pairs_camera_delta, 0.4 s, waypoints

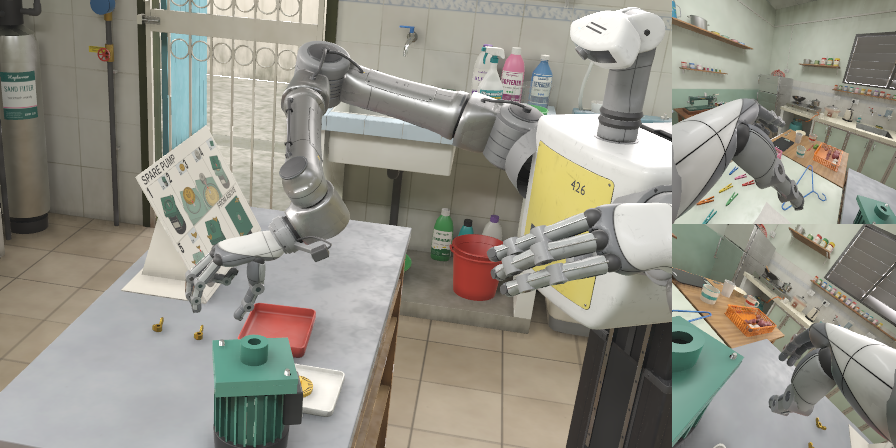R -192 137 1331, -37 90 24, -90 -28 -33, 57, tips 13 14 134, 25 87 135, 7 88 135, -11 43 71. L 199 40 808, -71 39 59, 66 10 74, 104, tips 9 10 133, 25 -112 135, 7 -113 135, -11 -113 131. Base. Camera 818, 6 -92 -38

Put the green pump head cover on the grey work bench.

R: position x=+74 y=-3 z=-127 rotation rx=+9.7 ry=-5.4 rz=-20.7 grip=-1 thumb thumb_x=+0 thumb_y=-1 thumb_z=+0 index index_x=+0 index_y=+0 index_z=+0 middle middle_x=+0 middle_y=+0 middle_z=+0 ring ring_x=+0 ring_y=+0 ring_z=+0 | L: position x=+0 y=+0 z=+0 | base forward=+0 left=+0 turn_left=+0.0
